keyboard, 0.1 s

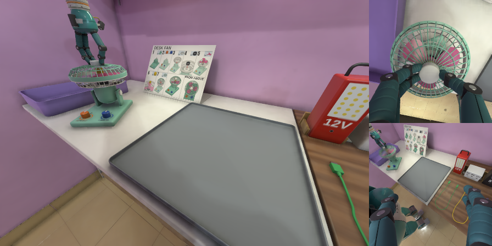R 275 -165 -85, -16 67 73, 99 11 12, 126, tips 0 -75 146, 12 74 147, -12 74 147. L -348 47 544, -1 100 0, 95 2 -32, 31, tips 0 24 145, 12 -24 146, -12 -25 146. Base. Head 46 32. Camera 260, 0 53 85, 100 0 0

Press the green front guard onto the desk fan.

L> x15
